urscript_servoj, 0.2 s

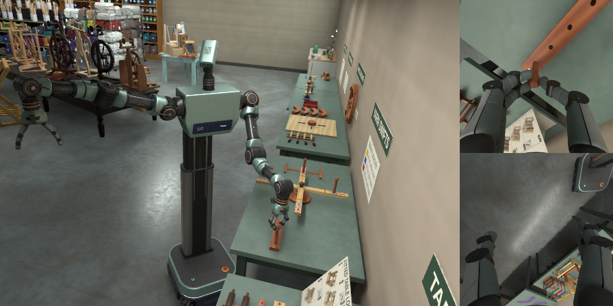R joints -16 113 24 -66 104 30, 263 -812 595, 0 0 -100, 0 100 0, 126, tips 0 -75 146, 12 74 147, -12 74 147. L joints 32 -7 60 -6 -93 -87, 584 178 129, 0 0 -100, 0 100 0, 10, tips 0 13 145, 12 -14 146, -12 -15 147. Torso joints 881. Base. Camera 1659 -660 1170, -81 40 -43, 43 90 5
servoj([-0.2715, 1.9742, 0.4108, -1.1494, 1.8114, 0.5182]) # right
rq_move(0) # right
set_thumb([0.000, -0.075, 0.146]) # right
set_index([0.012, 0.074, 0.147]) # right
set_middle([-0.012, 0.074, 0.147]) # right
servoj([0.5655, -0.1151, 1.0530, -0.0965, -1.6206, -1.5184]) # left
rq_move(234) # left
set_thumb([0.000, 0.013, 0.145]) # left
set_index([0.012, -0.014, 0.146]) # left
set_middle([-0.012, -0.015, 0.147]) # left
set_torso([0.881])
set_base([0.000, 0.000, 0.0000])

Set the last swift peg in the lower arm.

servoj([-0.2698, 1.9738, 0.4111, -1.1510, 1.8117, 0.5180]) # right
servoj([0.5651, -0.1176, 1.0979, -0.0996, -1.6644, -1.5216]) # left
rq_move(255) # left
set_thumb([0.000, -0.016, 0.128]) # left
set_index([0.012, 0.008, 0.136]) # left
set_middle([-0.012, 0.010, 0.135]) # left
